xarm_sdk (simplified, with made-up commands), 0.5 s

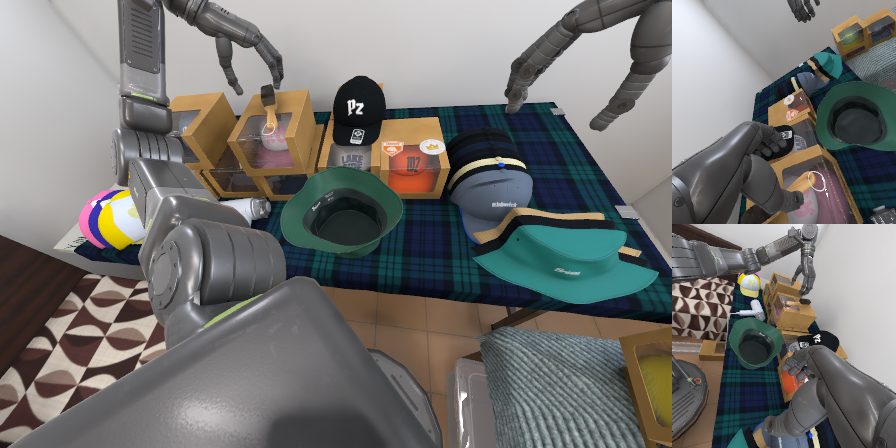R 470 146 379, -17 -4 -98, -24 97 0, 70, tips 15 4 124, 21 89 126, 4 89 126, -13 89 122, -27 92 108. L 269 620 346, 0 0 -100, -87 49 0, 68, tips 15 -5 124, 21 -88 125, 4 -89 125, -13 -89 122, -27 -89 109. Camera 116 67 556, 26 53 -81, 80 -58 -13
right.set_servo_cartesian([469.7, 145.7, 379.5, -179.9, -9.9, -166.2])
right.set_gripper_position(622)
right.move_thumb(14.7, 4.0, 124.3)
right.move_index(20.6, 89.1, 125.8)
right.move_middle(4.0, 89.3, 125.5)
right.move_ring(-12.7, 89.2, 122.1)
right.move_little(-27.4, 91.8, 108.2)
left.set_servo_cartesian([268.8, 619.7, 346.0, 179.8, 0.0, -119.4])
left.set_gripper_position(604)
left.move_thumb(14.7, -5.3, 124.3)
left.move_index(21.0, -88.3, 125.2)
left.move_middle(3.8, -88.9, 124.9)
left.move_ring(-12.6, -89.2, 121.8)
left.move_little(-27.2, -88.6, 109.1)

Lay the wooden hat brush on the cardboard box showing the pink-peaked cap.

right.set_servo_cartesian([469.6, 146.4, 379.3, -179.9, -9.9, -166.2])
right.set_gripper_position(624)
right.move_thumb(14.5, 3.7, 124.3)
right.move_index(20.6, 89.3, 125.8)
right.move_middle(4.1, 89.4, 125.5)
right.move_ring(-12.7, 89.4, 122.1)
right.move_little(-27.3, 91.8, 108.2)
left.set_servo_cartesian([265.3, 612.8, 358.6, 179.7, -0.3, -119.4])
left.set_gripper_position(623)
left.move_thumb(14.7, -3.9, 124.2)
left.move_index(20.9, -89.0, 125.1)
left.move_middle(3.8, -89.9, 124.9)
left.move_ring(-12.6, -90.1, 121.8)
left.move_little(-27.4, -91.1, 108.1)
